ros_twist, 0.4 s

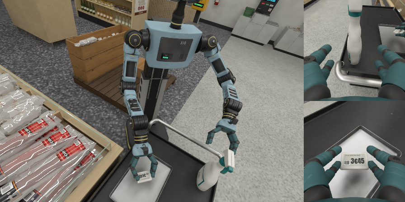R 655 -258 162, 80 0 -60, 0 -100 0, 48, tips 19 -32 131, 19 32 131, -19 37 131, -19 -37 131. L 633 100 254, 70 -55 -46, -62 -79 0, 90, tips 19 53 131, 19 -53 131, -19 -53 131, -19 53 131. Camera 855 -382 815, -67 28 -69, 24 96 16

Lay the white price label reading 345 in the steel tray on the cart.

right_twist: {linear: {x: 0.007, y: 0.005, z: -0.073}, angular: {x: 0.00, y: 0.00, z: 0.00}}
right_gripper: {position: 0.048}
right_thumb: {thumb_x: 0.000, thumb_y: 0.000, thumb_z: 0.000}
right_index: {index_x: 0.000, index_y: 0.000, index_z: 0.000}
right_middle: {middle_x: 0.000, middle_y: 0.000, middle_z: 0.000}
right_ring: {ring_x: 0.000, ring_y: 0.000, ring_z: 0.000}
left_twist: {linear: {x: 0.000, y: 0.000, z: 0.000}, angular: {x: 0.00, y: 0.00, z: 0.00}}
left_gripper: {position: 0.090}
left_thumb: {thumb_x: 0.000, thumb_y: 0.000, thumb_z: 0.000}
left_index: {index_x: 0.000, index_y: 0.000, index_z: 0.000}
left_middle: {middle_x: 0.000, middle_y: 0.000, middle_z: 0.000}
left_ring: {ring_x: 0.000, ring_y: 0.000, ring_z: 0.000}
